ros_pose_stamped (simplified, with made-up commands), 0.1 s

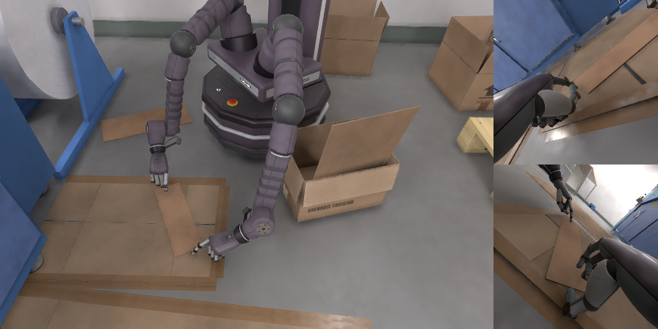R 599 142 17, 10 25 -96, 36 89 27, 27, tips 15 12 122, 15 72 122, 6 35 80, -9 32 71, -22 32 63. L 583 523 0, 28 -12 -95, -90 33 -30, 0, tips 35 -89 106, 29 -117 140, 6 -31 67, -9 -29 61, -21 -30 57. Camera 822 1099 1081, -39 -59 -71, -84 55 0
right_pose: {position: {x: 0.5988, y: 0.1423, z: 0.0167}, orientation: {x: 0.188, y: 0.972, z: 0.136, w: 0.027}}
right_gripper: {position: 0.0268}
right_thumb: {thumb_x: 0.0154, thumb_y: 0.0118, thumb_z: 0.1216}
right_index: {index_x: 0.0153, index_y: 0.0722, index_z: 0.1225}
right_middle: {middle_x: 0.0062, middle_y: 0.0350, middle_z: 0.0803}
right_ring: {ring_x: -0.0090, ring_y: 0.0321, ring_z: 0.0706}
right_little: {little_x: -0.0223, little_y: 0.0316, little_z: 0.0630}
left_pose: {position: {x: 0.5834, y: 0.5231, z: 0.0002}, orientation: {x: -0.565, y: 0.810, z: -0.131, w: 0.081}}
left_gripper: {position: 0.0000}
left_thumb: {thumb_x: 0.0347, thumb_y: -0.0885, thumb_z: 0.1057}
left_index: {index_x: 0.0291, index_y: -0.1174, index_z: 0.1405}
left_middle: {middle_x: 0.0057, middle_y: -0.0314, middle_z: 0.0671}
left_ring: {ring_x: -0.0087, ring_y: -0.0291, ring_z: 0.0610}
left_little: {little_x: -0.0211, little_y: -0.0305, little_z: 0.0567}

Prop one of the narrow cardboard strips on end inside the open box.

right_pose: {position: {x: 0.5989, y: 0.1424, z: 0.0091}, orientation: {x: 0.188, y: 0.972, z: 0.136, w: 0.027}}
right_gripper: {position: 0.0263}
right_thumb: {thumb_x: 0.0154, thumb_y: 0.0118, thumb_z: 0.1215}
right_index: {index_x: 0.0151, index_y: 0.0715, index_z: 0.1223}
right_middle: {middle_x: 0.0062, middle_y: 0.0350, middle_z: 0.0804}
right_ring: {ring_x: -0.0090, ring_y: 0.0323, ring_z: 0.0701}
right_little: {little_x: -0.0222, little_y: 0.0318, little_z: 0.0625}
left_pose: {position: {x: 0.5836, y: 0.5232, z: -0.0069}, orientation: {x: -0.565, y: 0.810, z: -0.131, w: 0.081}}
left_thumb: {thumb_x: 0.0351, thumb_y: -0.0884, thumb_z: 0.1060}
left_index: {index_x: 0.0291, index_y: -0.1172, index_z: 0.1406}
left_middle: {middle_x: 0.0059, middle_y: -0.0315, middle_z: 0.0676}
left_ring: {ring_x: -0.0088, ring_y: -0.0291, ring_z: 0.0609}
left_little: {little_x: -0.0218, little_y: -0.0298, little_z: 0.0570}
